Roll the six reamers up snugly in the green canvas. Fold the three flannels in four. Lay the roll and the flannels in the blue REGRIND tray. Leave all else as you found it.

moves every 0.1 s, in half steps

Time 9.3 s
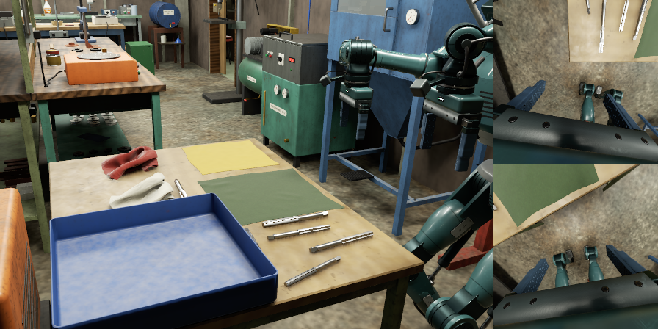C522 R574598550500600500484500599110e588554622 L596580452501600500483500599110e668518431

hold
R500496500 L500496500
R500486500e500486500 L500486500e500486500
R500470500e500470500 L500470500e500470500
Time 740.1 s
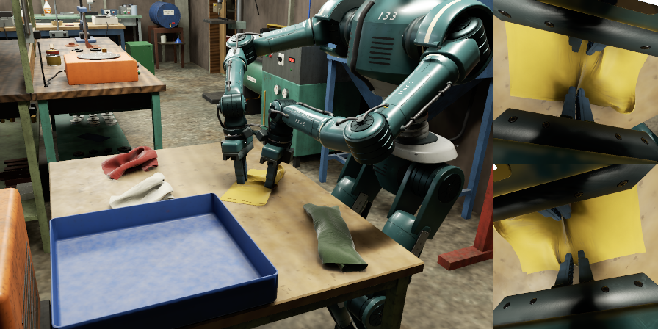C522 R498632537512599494462499407011e497551610 L518633530487599505538500592004e562574463

hold
R501510502
hold
hold
hold
R502508504
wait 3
R501504502 L501502497
R501498502 L501496497
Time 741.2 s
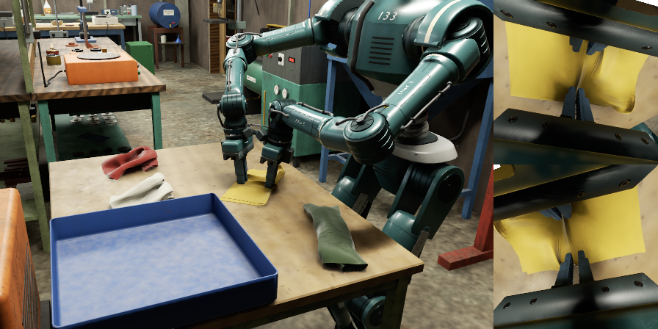C522 R498632537512599494462499407011e497551610 L518633530487599505538500592004e562574463

R501490502 L499488498500498500500
R499480503 L500478500
R498474501 L500474500
R500472500502500499500 L499472498
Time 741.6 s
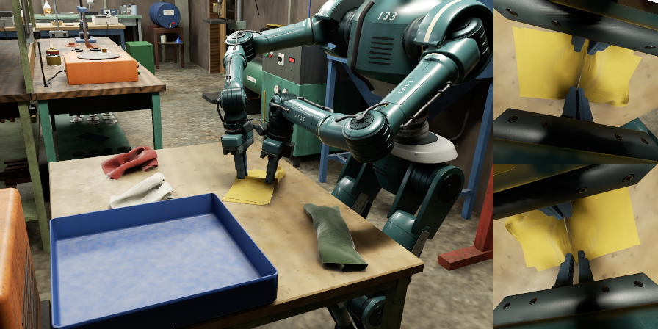C522 R499627538513599495462500407011e496549611 L518629530487599505537500593003e562573463

R500472500 L499470498500500500507
R500472500 L499470498
R500472500 L500472500
R498472501 L500472500499500498500
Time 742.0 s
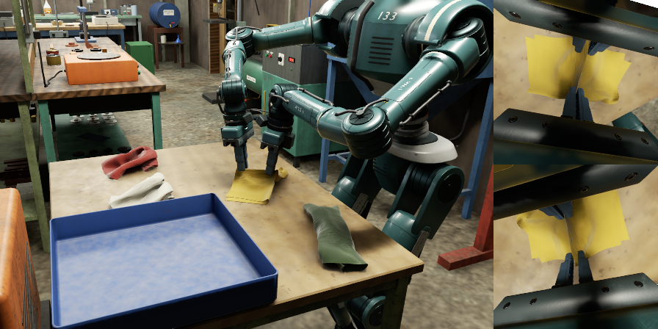C522 R499621538513599495462500407006e496546612 L518622530487599505537500593002e561571462

R498472501499500498505 L500474500
R500478500499500498505 L500478500
R501488502 L500488500
R500496500502500499497
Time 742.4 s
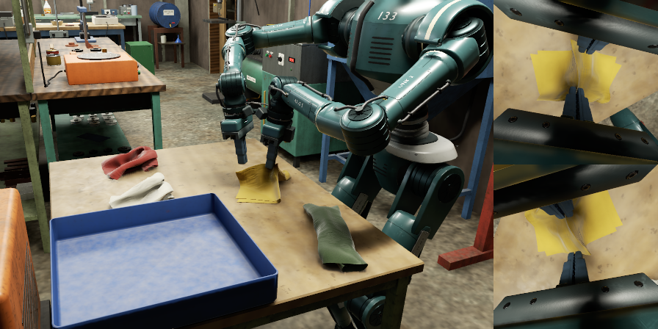C522 R498617538514599495462500407001e496544613 L518618530487599505537500593002e560569462

R500500500
hold
R500500500500500500540 L500500500500500500490
R498498501500502500540 L500502500
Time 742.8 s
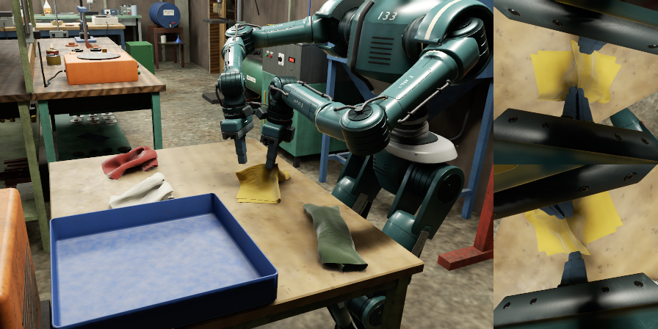C522 R499617538514599496462501407003e496544612 L518618530487599505537500593002e560569462

R497496504500506500540 L502504499
R493494508500514500540 L504508498
R490490512500522500534 L504512498
R488486515500526500500 L504516498
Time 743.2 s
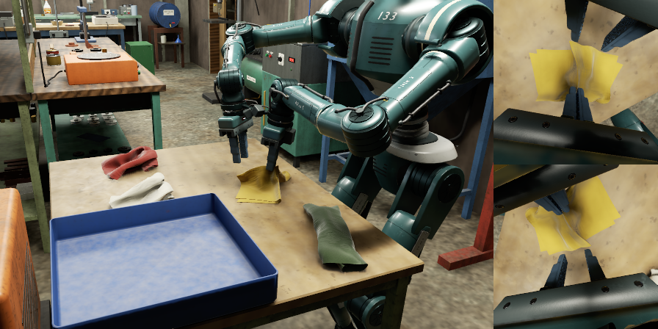C522 R497615540513599494451501413039e496543615 L518620530487599505537500593002e560570461

R488486517500526500500 L505518497
R488486517500526500500 L505516497
R488486515500526500500 L505514497
R490490512500520500500 L504512498
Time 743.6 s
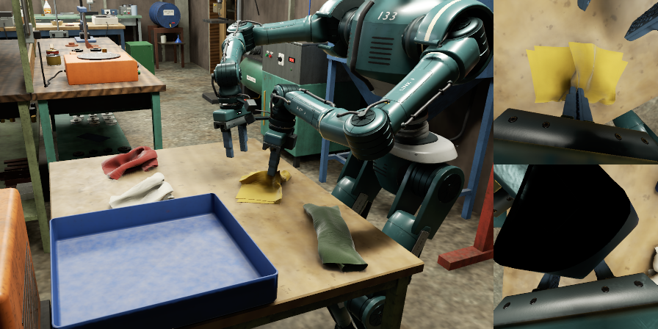C522 R494612543512599491436501423050e497542620 L520624529487599505537500593002e562571461

R493494508500512500500 L503508501
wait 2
L500500500
hold
L500500500500500500540
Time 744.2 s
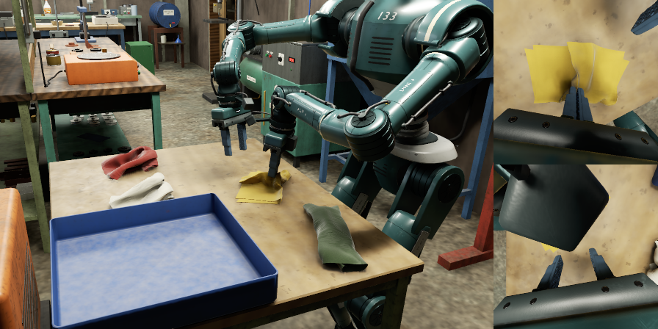C522 R494612544512599491433501426050e497542621 L520624529487599505537500593002e562572461

R500500500501502502500 L500500500500500500540
R501500502 L500500500500500500540
R502500504504504503500 L500498500500500500538
R500500504505510506500 L502498499
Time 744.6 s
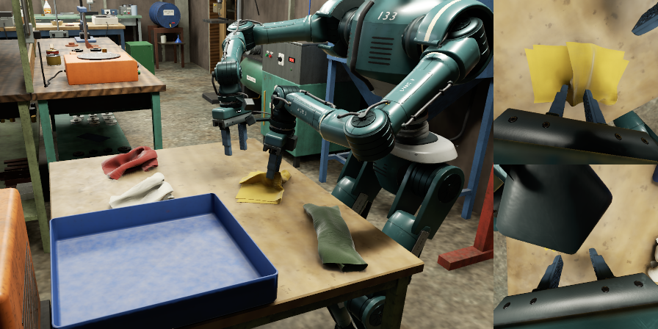C522 R494612545510599492431501427050e497542621 L520624529487599505537500593035e562572461

R503500505508514507500 L502496499
R504500507509516509500 L504496498
R504500509510518511500 L503494496500496500500
R506500508508520512500 L502492495499492498500
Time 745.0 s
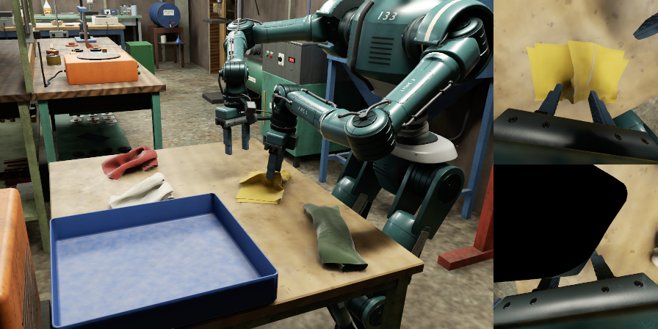C522 R495612546502600498422500437050e496541620 L520623528487599505536500593050e562571461

R511500508504522509500e498488501 L501486493500484496500
R516498510501526506500e501494506 L500482491499476494500
R517500512498528505500e504502512 L499480489500470491500
R519500511497528504500e504502512 L498480487500468491500
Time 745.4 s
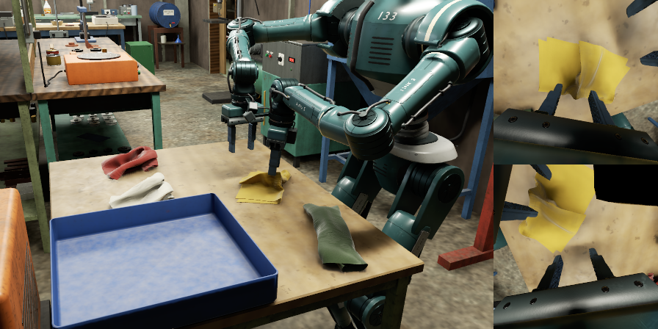C522 R498612548497600498412496453050e497540621 L520619526492600503518499598050e562571461

R521502512497528504500 L499480485499466489500
R521500510498528505500 L499478485497464490500
R519500511497528504500 L497480486498466492500
R517500507496526504500 L496482488501466493500
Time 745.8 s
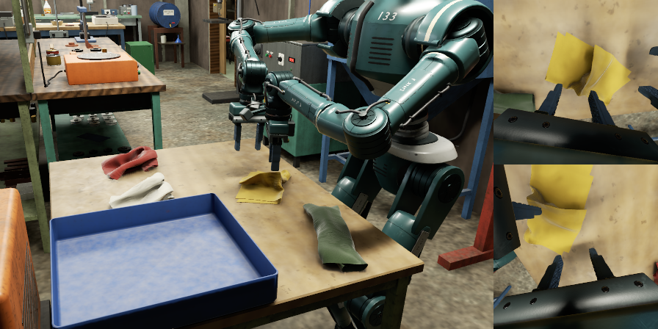C522 R502612550494600497405493470050e497540624 L520615524497600500495500600050e561571462

R516502505495524503500 L495488489503466492500
R516502501496522500500 L493496490503466492500
R514504497495518498500 L491500491502464495500
R514504497495518498500 L488502490503464496500e504502498
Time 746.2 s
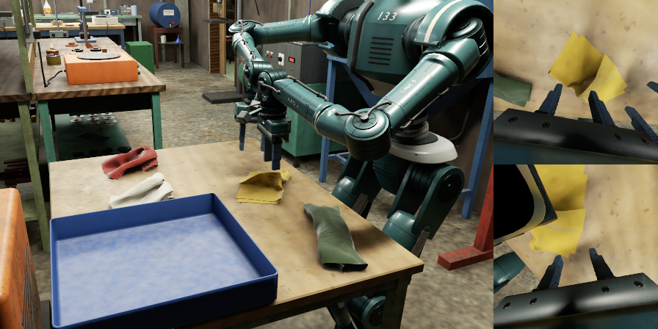C522 R505613550492600494401492488050e498542625 L518614521503600502466499594050e561572462

R513504498495518498500 L488502490504466496500
R512504496495518498500 L488502490504466496500
R512504496495518498500 L489504492504464496500
R514504497495518498500 L489504492504464496500
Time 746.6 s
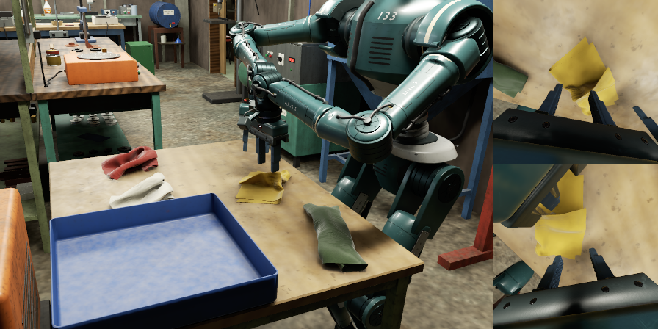C522 R508613550493599491400493502050e499544626 L516614519505600507443497582050e562573462

R514502497495516498500 L489502492504466496500
R513502496495516498500 L489502492504466496500
R512504496495518498500 L489502492504464496500
R513504498493518499500 L489504492504464496500
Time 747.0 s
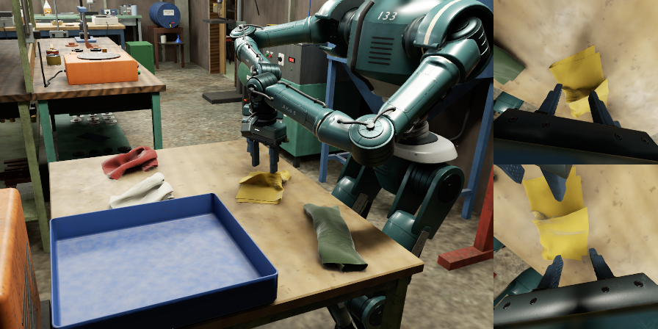C522 R510614549493599489401494513050e499546627 L514615518506599511426497567050e564575462

R513504498493518499500 L489502492505466497500
R514504497495518498500 L489502492503466496500
R513504496495518498500 L489504492503466496500
R513504496495518498500 L488504495504464496500
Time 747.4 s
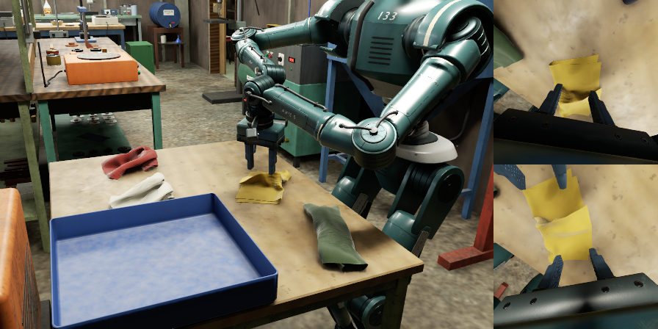C522 R514615549492599485404497528050e500548628 L511615516505599516410498543050e565577462

R513504498495518498500 L489502492504464496500e505504497
R513504498495516498500 L489502492504466496500e504502496
R512502496495514498500 L489502492504470498500
R510502497495512498500 L493502495504474498500
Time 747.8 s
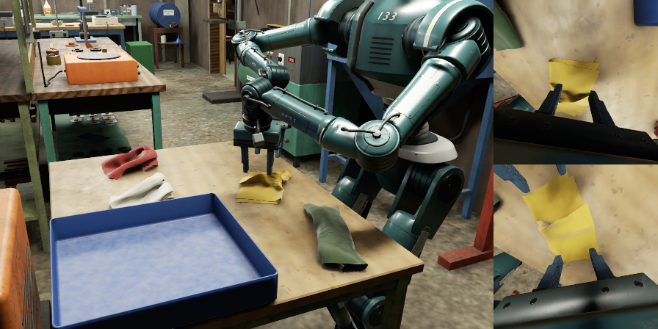C522 R516615548491598482408499539050e501550629 L509616514503598520402499520050e566578462

R506502499497510499500 L496500496504484498500
L496500497501492497500
hold
hold
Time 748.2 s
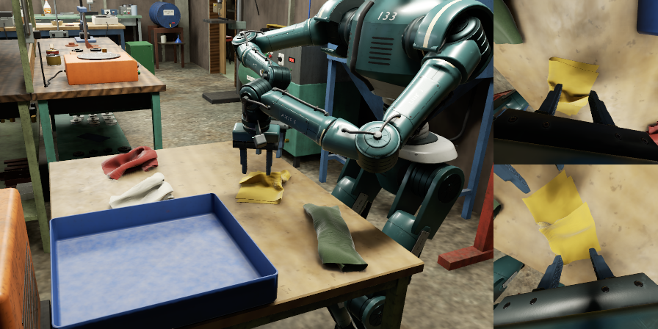C522 R517616548491598482409500542050e501551629 L508616514503598521401501514050e567578462

hold
R502502499 L501502502
R502508499 L503508501
R502518499e498502496 L504518500
R502526499 L504528500498502501500
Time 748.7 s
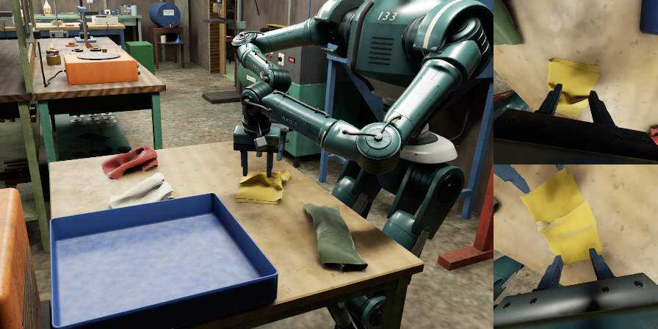C522 R517618548491598482409500542050e501551628 L509618514503598520401500514050e567579462

R501530497500498500500 L506534499498504501500
R502534499 L508538498
R502536499 L508538498501504502500
R502538499502498499500 L507538501498504501500
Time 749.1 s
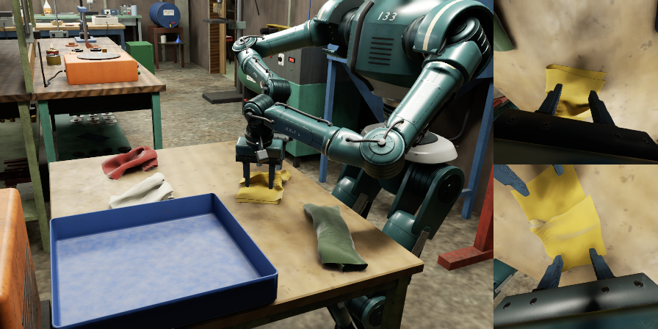C522 R517626548492598482409500541050e501554627 L511626514503598520401500517050e570582462

R504534498 L507536501498504501500
R502530499 L504530500
R502520499 L504522498
R500510500 L503512501
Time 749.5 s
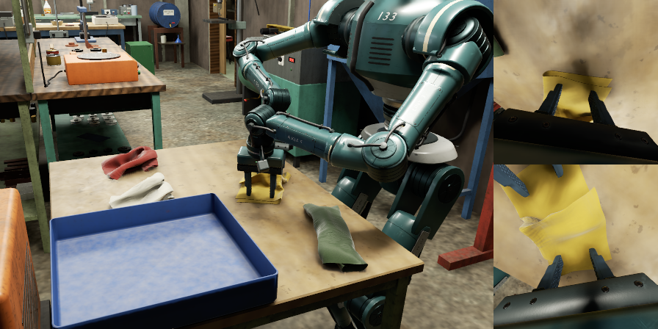C522 R518631547492598482409500541050e502558626 L512632514503598519402500518050e572584463

R500504500
L500500500
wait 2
L500500500
R500502500 L500502500
R500504500 L500504500
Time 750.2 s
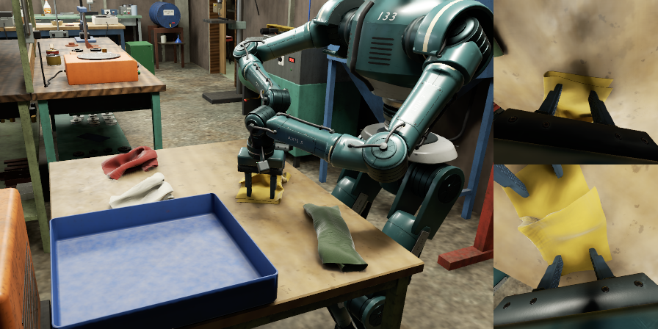C522 R517632547492598482409500541050e502558626 L512632514503598519402500518050e572584463

L501506502
R499504498 L501506502
R499506498
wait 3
R500504500 L500504500500502500500
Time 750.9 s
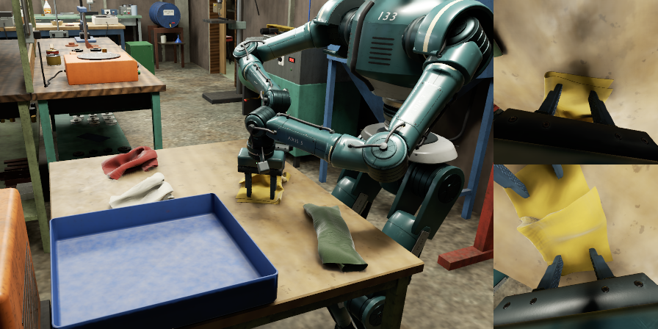C522 R517632547492598482409500541050e502558626 L512633514503598519402500518050e572584463

R503504501499500498500
R506504504 L496504497500504500500
R511504508 L495504494500508500500
R515504512 L491504491500510500500
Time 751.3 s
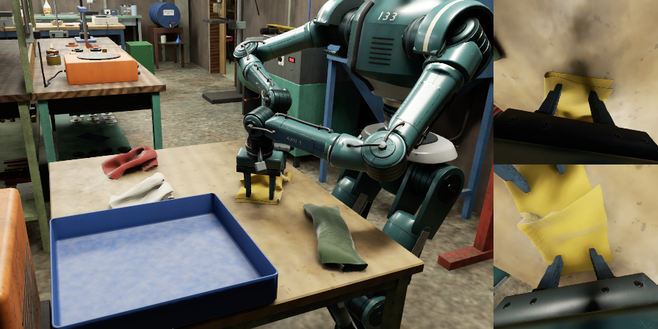C522 R518632548492598482409500541050e503558627 L511633514504598519402500522050e571584463

R516506514 L490504489500512500500
R516506514 L487504488500512500500
R519506515 L487506488500512500500
R519506515 L487506488500512500500
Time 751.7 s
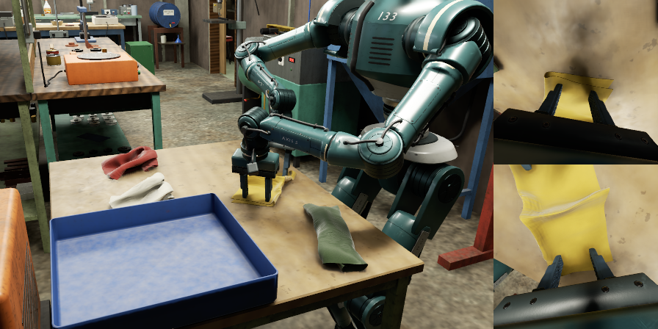C522 R522632551492598482409500540050e504559629 L509633511506598518405500531050e570582463

R519508515 L490506489500514500500
R519508515 L490506489500512500500
R517508516 L490506489500512500500
R513508513 L491506491500510500500
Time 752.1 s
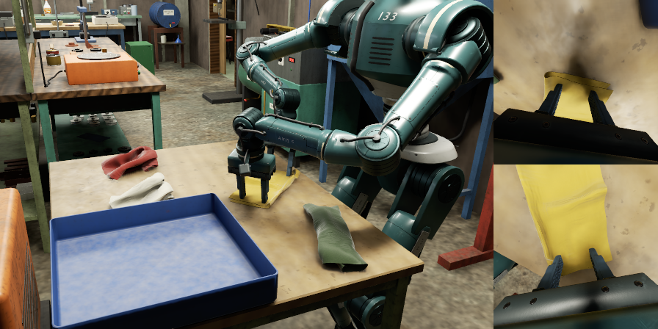C522 R525632553492598481409500540050e505559631 L507633509508598518408500540050e568581464

R509508509503500496500 L495506494
R508508507 L497506495
hold
L497506495498500501500
hold
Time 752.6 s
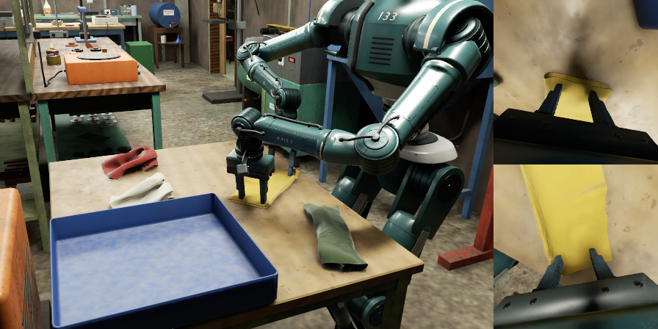C522 R526632554492598482408500540050e505559631 L506633509508598518409500541050e567580464

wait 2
L499504498
R504506504 L497504499500502500500
R508504503503506496500 L496504502500506500500
R513504500503512496500 L494502505498510501500
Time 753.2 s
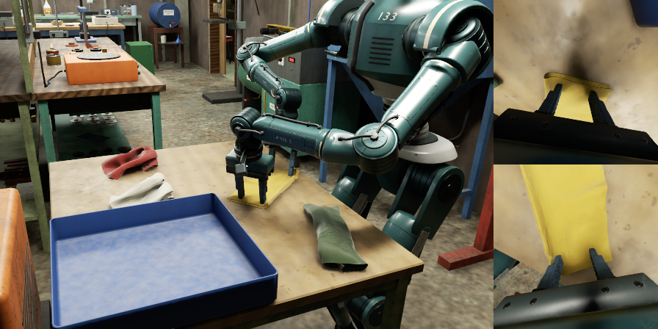C522 R527632554492598483410500543050e505560631 L506633509508598518410500543050e567580464

R519504497503516496500 L491502509498516501500
R522504495504520496500 L489502514498522501500
R524504495506524495500 L488502517498524501500
R524504495506526495500 L488502517498524501500
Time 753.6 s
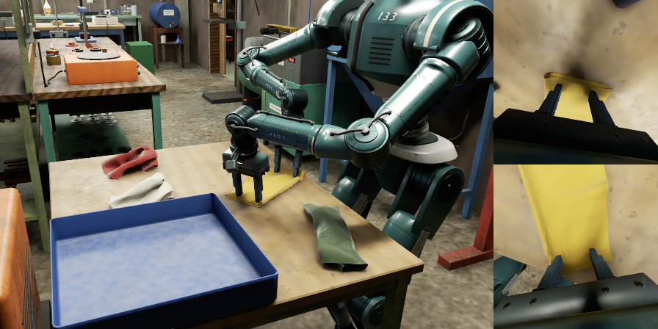C522 R531632553492599487417501556050e505563627 L503633512510598515418500557050e563578467

R526504494505526497500 L488500517498524501500
R525502492505524497500 L490500516498524501500
R525502492504524496500 L491502518500524500500
R525504492504524496500 L492502520500524500500
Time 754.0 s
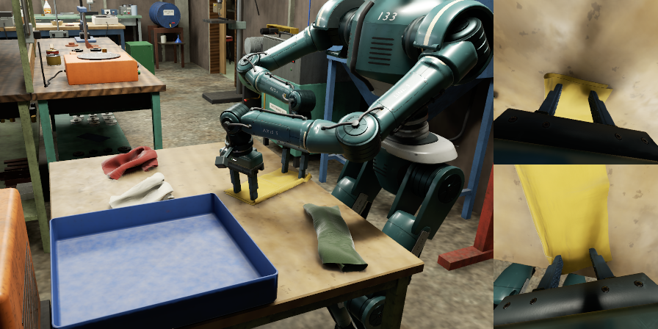C522 R536632551493599492428500570050e506568622 L501633516513598512429500570050e559576471

R526504494504524494500 L496500522498524501500
R526502494504524494500 L501500524498524501500
R528502493504524494500 L504500525498522501500
R528502493504524494500 L504500525501522502500
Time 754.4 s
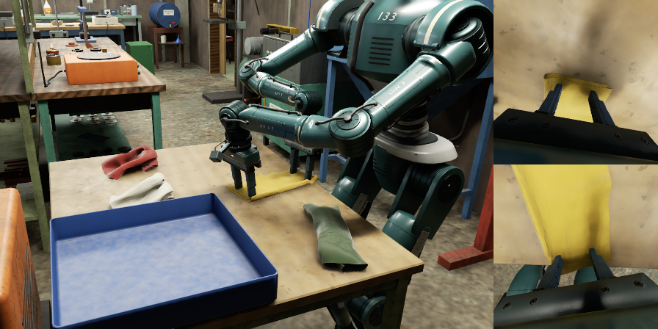C522 R540632550495600496440501580050e507573618 L501633520514599509440501580050e557575476

R528502493505524493500 L504502525501524502500
R528504493505524493500 L505502527500524500500
R523502493504522494500 L504502525498520501500
R520502495503518496500 L504502521498518501500
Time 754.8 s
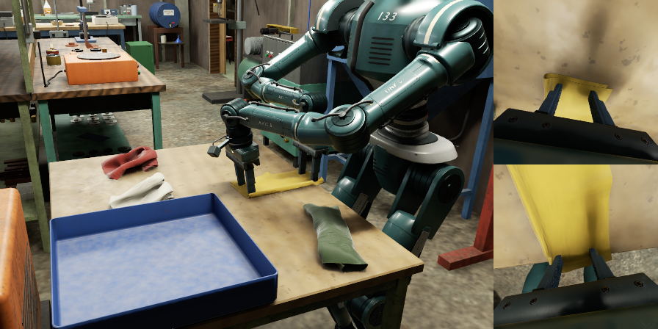C522 R546632549499600500455500589050e510577614 L502633526514599507455501589050e555575479

R516502496501512497500 L503502514500514500500
R510502497501508497500 L502500508
L500500504500502500500
hold
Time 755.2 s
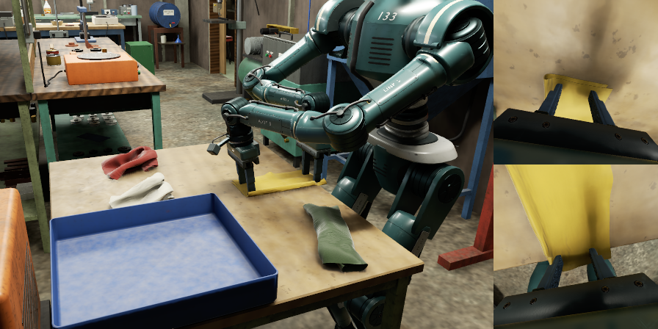C522 R548633548501600501461500592050e511579613 L503633528515599506461501592050e554574481

hold
hold
R500498500500500500490 L499498498500500500492
R501492502500500500490 L501492497
R497480504497500499490 L504478496502500504500
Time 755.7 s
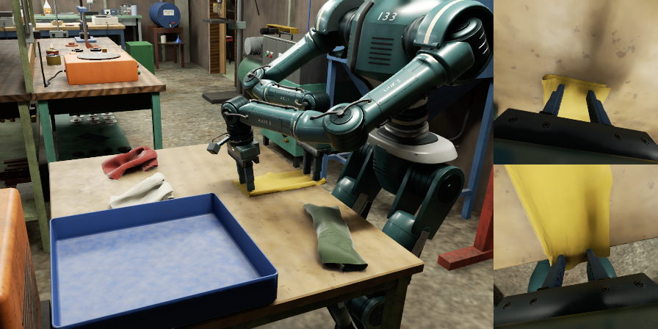C522 R548631548501600500461500592040e511579612 L503631528514599506461500592042e554574481

R496468509492500497496 L511464495505500506500
R492468520484500495500 L522460487509498509500
R488472529478500491500 L532462479513498513500
R487478536473500487500 L539468476517498516500
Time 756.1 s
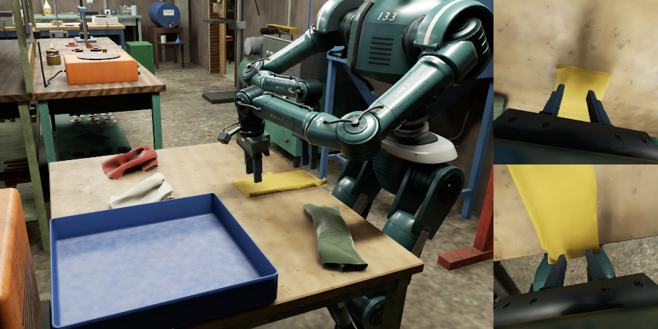C522 R546625552505599490461511591036e510574624 L507624525507599512460492591042e559576470

R488482538470500486500 L543472474518498518500
R487484540469500487500 L546472472518498518500
R486484538468500489500 L546474472518498518500
R488488538470500488500 L547478478520498517500
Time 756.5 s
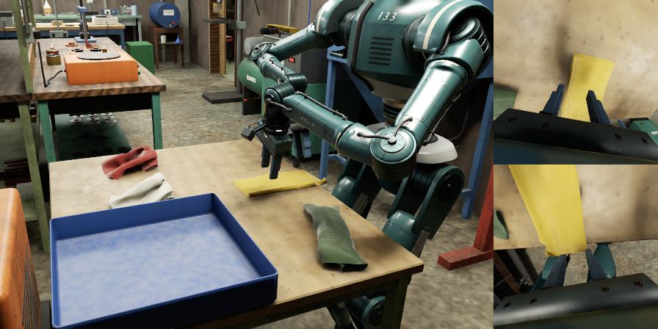C522 R543622560514594468463535586036e518562650 L517618520493597525461475589042e573580456

R491492531474500488500 L552486487519500515500e572508448
R496496522479500490500 L560498499520500512500
R499502516483500493500 L566508512519500511500
R502506513486500494500 L570516519520500508500
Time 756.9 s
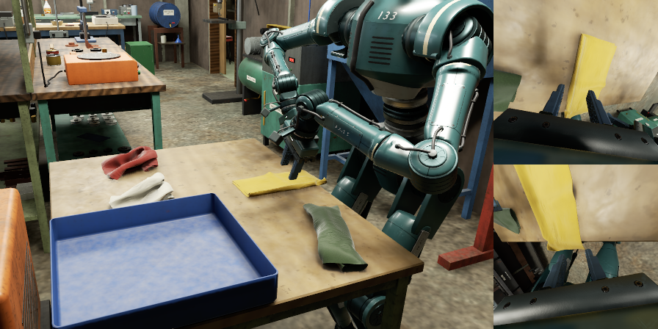C522 R542621566521586453466551579036e526551662 L530617519483591538465459584042e590582447

R503508510487502496500 L572518522520500508500
R504508509488500495500 L572518524520500508500
R504510509488500495500 L572518524519500506500
R503508510488500495500 L572520524519500506500
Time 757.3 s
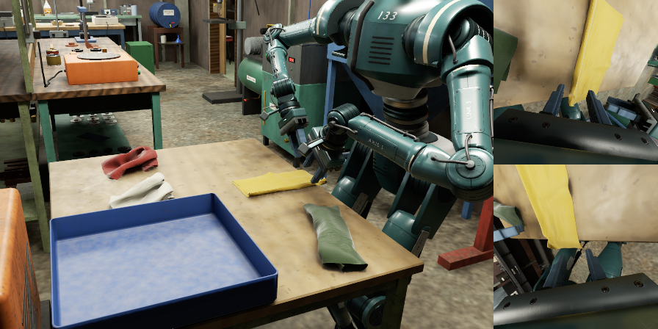C522 R543622568524580445468560573036e529548666 L547621525477583552468444576042e607585443

R504508509488500495500 L572520522520500508500
R504508509488500495500 L562516520517500507500
R504506507491500496500 L548512516512500505500
R500504504495500498500 L532508511508500503500
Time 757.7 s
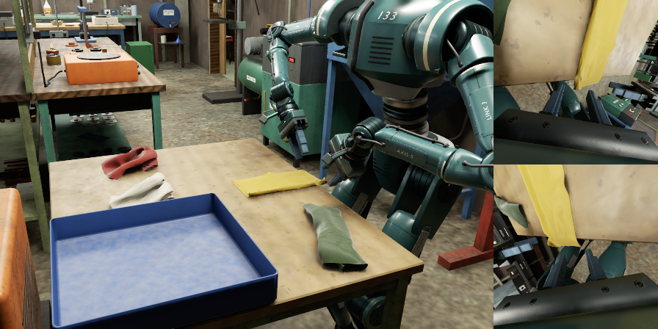C522 R543624570527575439470567568036e531546668 L559624530474575560470434569042e623584441

L516506505
L505502502
hold
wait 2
Le507506505
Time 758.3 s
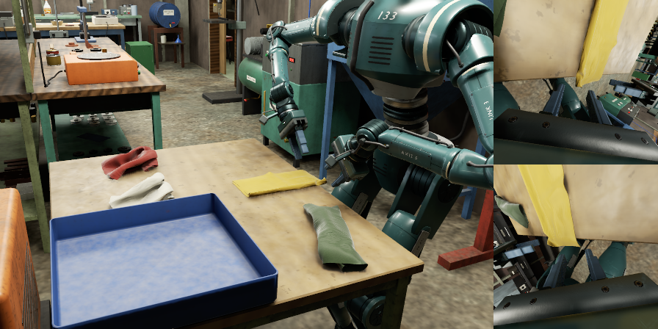C522 R543624570527574439470567568036e531546668 L560624530473575561470433568042e625583441

Le516514514
R500500500500500500508 Le521516519
R499502498 L501502502e517514516
R501504497 L499504503e511512513
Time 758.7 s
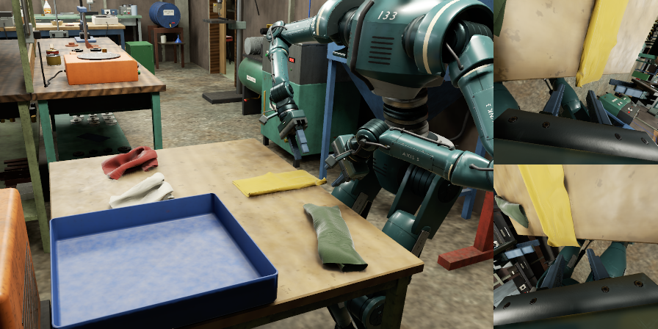C522 R543624570527574439470567568042e531546668 L560624530474574561471433568042e628586444

R500508496 L498506505e504510509
R502510495 L498508505e500508509
R502510495 L499508507
R502510495 L497508508
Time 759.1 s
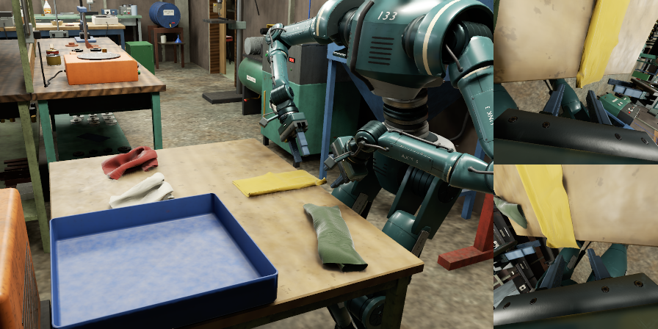C522 R544626568527574439470567568044e530548667 L560626531474575561471433569042e629588446

R499510494500502500500 L497506508
R499510494 L497506508
R501510493 L499508507
R502510495 L499508507
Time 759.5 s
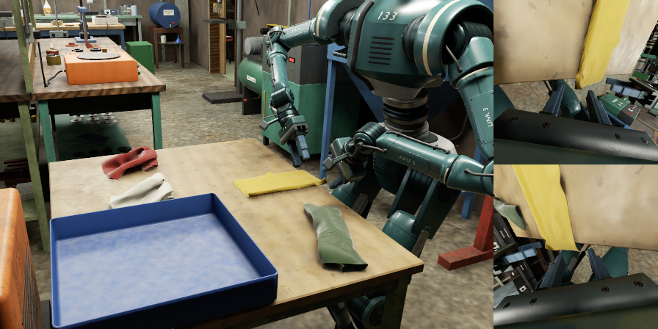C522 R544628567526574438471567568044e530550666 L559627533474575561471433569042e628590448

R500510496 L497508508
R501510493 L498508510500502500500
R503508492 L498506510e502512513
R503506492 L496504506e505512515
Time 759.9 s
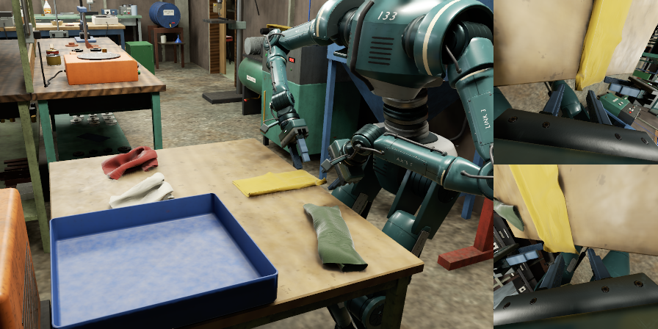C522 R544630566526574438471567568044e529552664 L559629535474575561471433569042e627591450

R503506492 L497504504
R503506492
hold
R500502500
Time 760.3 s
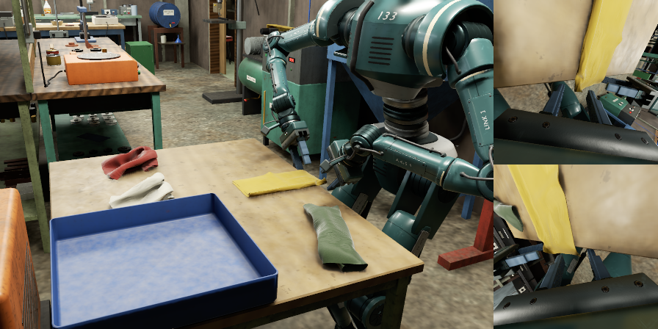C522 R545631564526574438471567568044e528554663 L559629535474574561471433569042e628592451

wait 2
L498500501
R499500498 L499500503502500499500
R499502498 L498502505503500496500
R500502496 L496504506502500495500
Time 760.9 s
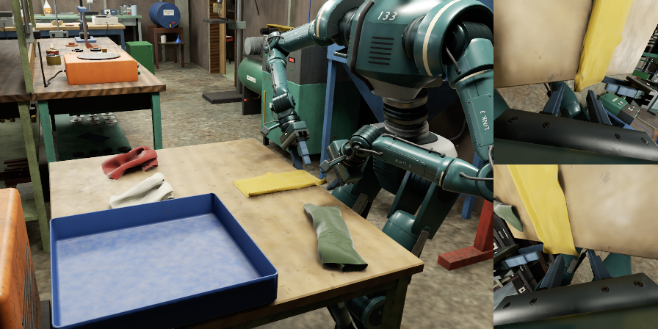C522 R544631564526574438471567568044e528554663 L559629536475574562471433568042e627593452

R502502495 L497504508504500494500
R504504494 L498504510504498494500
R504504494 L496506511502498495500
R503502492 L496506511502500495500
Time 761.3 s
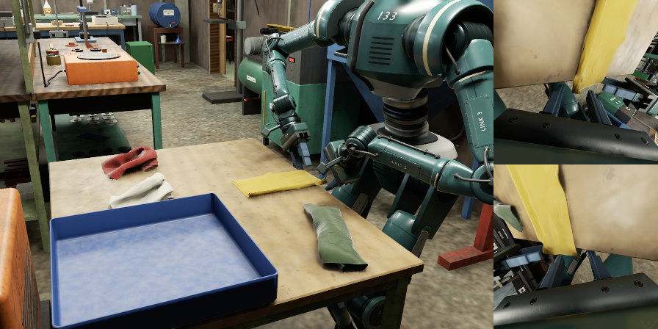C522 R545632563526574438471567568044e528556662 L558630538477574563467433567042e626594453

R501502493 L496506509502500495500
R503502492 L496506509502500495500
R503502492 L496506509503500496500
R504500491 L496506511
